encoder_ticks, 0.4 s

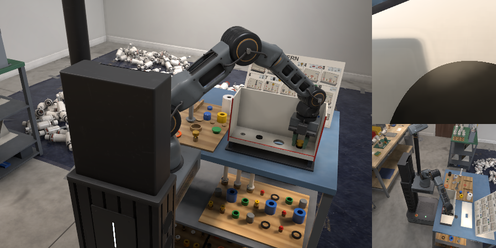R joints 54 43 85 -1 52 -45, 371 -423 80, -1 0 -100, -15 -99 0, 27. Torso joints 483. Base. Camera -730 -365 701, 83 29 -48, 35 -94 3
2657,2542,3018,2040,2637,1542,27,483,0,0,2048

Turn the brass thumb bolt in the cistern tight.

2647,2539,3024,2041,2639,2083,22,483,0,0,2048
